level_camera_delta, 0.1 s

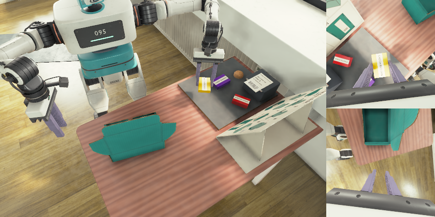R -375 657 409, 3 100 -9, 11 -9 -99, 34. L 176 780 729, -3 97 -26, -99 0 11, 55. Base. Camera 1608, -2 80 60, 100 3 0

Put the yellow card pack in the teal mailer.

R500500500 L500492500500500500497 B500500500
